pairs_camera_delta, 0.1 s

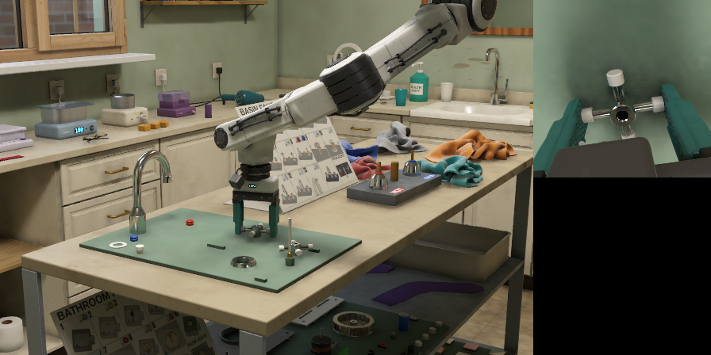R -24 118 1723, 0 97 23, 96 6 -28, 71. Base. Camera 529, 0 -97 -23

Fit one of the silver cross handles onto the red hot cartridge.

position x=+1 y=-9 z=-1 grip=-6 | base forward=+0 left=+0 turn_left=+0.0
